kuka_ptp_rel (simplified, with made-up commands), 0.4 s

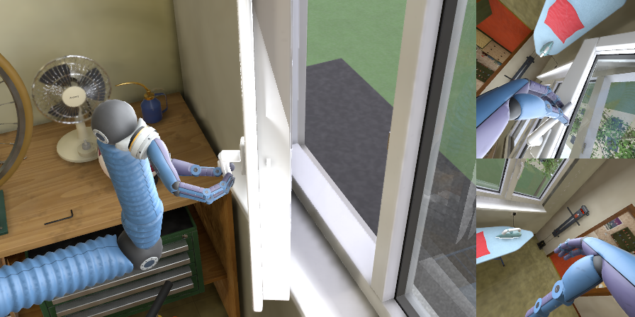R joints 153 11 -96 71 114 -97 60, 528 103 1727, 0 0 -100, 100 0 0, 116, tips 15 -27 139, 23 111 142, 6 111 142, -11 111 137. L joints 23 70 51 117 65 -105 -99, 391 801 1514, 64 76 -10, -61 58 54, 12, tips 15 -31 145, 23 -60 142, 6 -58 143, -11 -57 138. Torso joints 426. Camera 1087 197 2275, -58 53 -62, 70 71 -5

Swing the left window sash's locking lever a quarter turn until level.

L: PTP_REL {A1 -3.46, A2 3.33, A3 0.86, A4 -0.22, A5 -4.61, A6 -3.36, A7 -11.46}
L: GRIP(0.0)
